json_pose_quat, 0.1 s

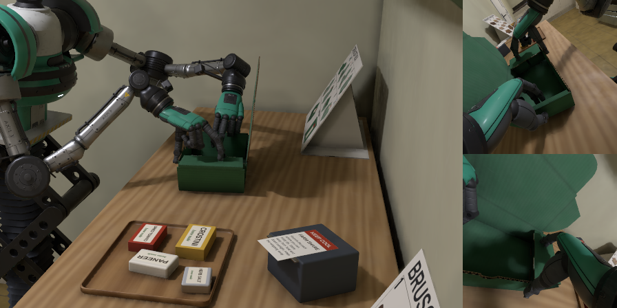R 491 -107 77, 22 -6 -97, 96 -16 23, 96, tips 15 -13 123, 23 106 124, 6 105 125, -10 40 66, -21 39 59. L 500 96 55, -16 -5 -99, -14 99 -3, 23, tips 15 -28 124, 24 -66 125, 6 -66 125, -10 -40 65, -21 -39 60. Base. Camera 770 -1414 533, -14 94 -32, 99 16 2
{"right": {"position": [0.491, -0.107, 0.077], "rotation": [0.093, 0.759, 0.641, 0.065], "gripper": 0.096, "thumb": [0.015, -0.013, 0.123], "index": [0.023, 0.106, 0.124], "middle": [0.006, 0.105, 0.125], "ring": [-0.010, 0.040, 0.066], "little": [-0.021, 0.039, 0.059]}, "left": {"position": [0.500, 0.096, 0.055], "rotation": [0.082, 0.067, -0.994, 0.019], "gripper": 0.023, "thumb": [0.015, -0.028, 0.124], "index": [0.024, -0.066, 0.125], "middle": [0.006, -0.066, 0.125], "ring": [-0.010, -0.040, 0.065], "little": [-0.021, -0.039, 0.060]}, "base": [0.000, 0.000, 0.000]}

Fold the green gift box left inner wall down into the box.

{"right": {"position": [0.491, -0.108, 0.070], "rotation": [0.083, 0.760, 0.642, 0.057], "thumb": [0.015, -0.012, 0.123], "middle": [0.007, 0.100, 0.127]}, "left": {"position": [0.499, 0.097, 0.052], "rotation": [0.092, 0.071, -0.993, 0.023], "gripper": 0.022, "thumb": [0.015, -0.028, 0.125], "middle": [0.006, -0.067, 0.125], "ring": [-0.010, -0.041, 0.076]}}
